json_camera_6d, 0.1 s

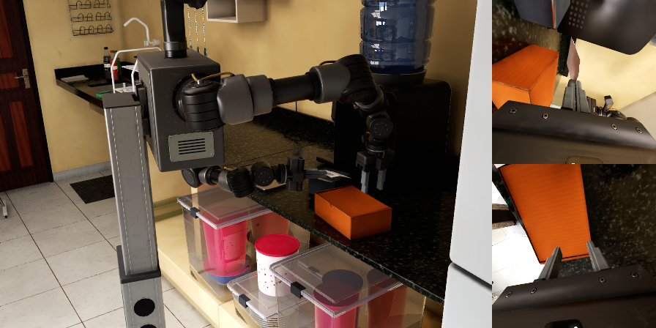R 398 73 1597, 0 91 40, 92 -16 36, 48. L 260 33 1721, 99 1 15, 5 -96 -27, 0. Camera 749, -3 -94 -33
{"right": {"position": [0.398, 0.073, 1.597], "rotation": [-0.399, -0.370, 0.839, 0.917, -0.161, 0.365], "gripper": 0.048}, "left": {"position": [0.260, 0.033, 1.721], "rotation": [-0.141, -0.276, 0.951, 0.046, -0.961, -0.272], "gripper": 0.000}}

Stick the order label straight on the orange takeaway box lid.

{"right": {"position": [0.398, 0.073, 1.597], "rotation": [-0.399, -0.370, 0.839, 0.917, -0.161, 0.365], "gripper": 0.048}, "left": {"position": [0.278, 0.052, 1.670], "rotation": [-0.037, -0.289, 0.957, 0.036, -0.957, -0.287], "gripper": 0.000}}
